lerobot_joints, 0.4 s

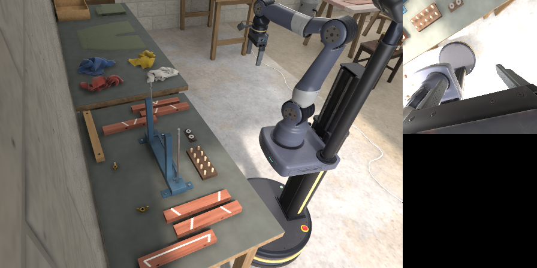R joints 63 -1 88 0 93 -63, 193 -267 1218, 0 0 -100, 0 -100 0, 110. Torso joints 535. Base. Camera 758 838 1789, -22 -71 -67, -97 24 7
{"j1.pos": 63.2, "j2.pos": -1.4, "j3.pos": 88.4, "j4.pos": 0.0, "j5.pos": 93.1, "j6.pos": -63.2, "grip.pos": 100, "t1.pos": 534.9, "forward.pos": 0.0, "left.pos": 0.0, "turn_left.pos": 0.0}

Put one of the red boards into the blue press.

{"j1.pos": 63.2, "j2.pos": -1.5, "j3.pos": 88.4, "j4.pos": 0.0, "j5.pos": 93.0, "j6.pos": -63.2, "grip.pos": 100, "t1.pos": 534.9, "forward.pos": 46.3, "left.pos": -85.8, "turn_left.pos": 6.0}
